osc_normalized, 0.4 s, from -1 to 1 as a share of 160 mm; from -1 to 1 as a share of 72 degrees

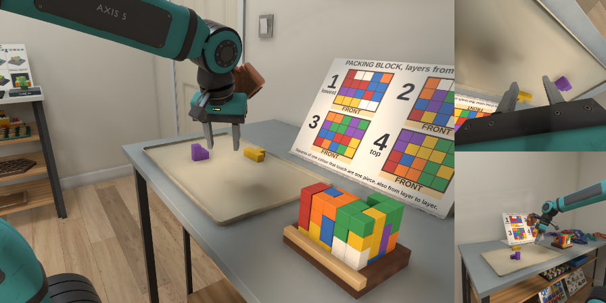R 453 -7 93, 28 17 -94, -51 86 0, 50. Camera -19 -463 321, 68 64 -35, 68 -73 0

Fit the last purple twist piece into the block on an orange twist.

[0.093, 0.414, -0.038, 0.137, -0.117, 0.368, 0.10]
